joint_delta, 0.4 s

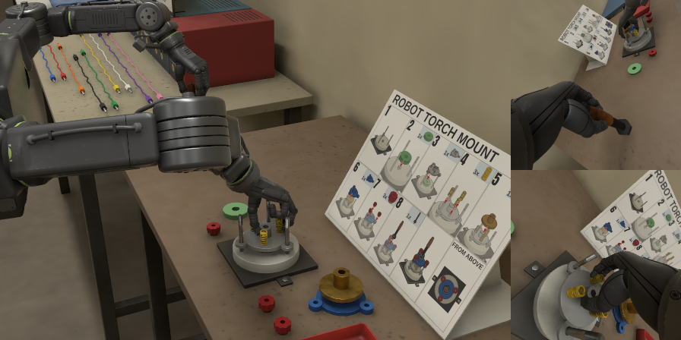R joints 101 23 -122 106 50 -62 91, 536 -58 68, 2 -13 -99, 99 13 0, 37, tips 13 12 105, 20 61 105, 5 63 105, -8 33 51, -17 33 45. L joints 101 87 -98 110 104 -58 -21, 464 361 189, 0 0 -100, -76 65 0, 15, tips 13 -24 105, 18 -53 106, 4 -50 105, -10 -45 102, -23 -46 92. Torso joints 706. Base. Camera 260 -1041 715, 22 86 -46, 97 -25 -2

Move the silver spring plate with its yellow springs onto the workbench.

R546517529523556478464485t501516497i499494499m500489497r500500499l500501498 L501501501501500499500485t502486496i499514495m500501500r500500500l500500500 B500500500
